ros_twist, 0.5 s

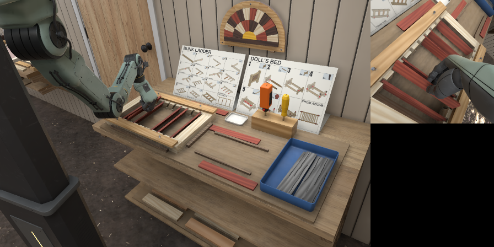R 647 144 904, 11 48 -87, -19 -85 -49, 4, tips 19 45 149, 31 68 150, 8 67 151, -13 52 68. Camera -413 -659 1642, 73 40 -56, 41 -91 -12

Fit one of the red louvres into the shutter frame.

twist: {linear: {x: 0.008, y: 0.031, z: -0.040}, angular: {x: -0.48, y: 0.12, z: -0.01}}
gripper: {position: 0.000}
thumb: {thumb_x: 0.000, thumb_y: 0.000, thumb_z: 0.000}
index: {index_x: 0.000, index_y: 0.000, index_z: 0.000}
middle: {middle_x: 0.000, middle_y: 0.000, middle_z: 0.000}
ring: {ring_x: 0.000, ring_y: 0.000, ring_z: 0.000}
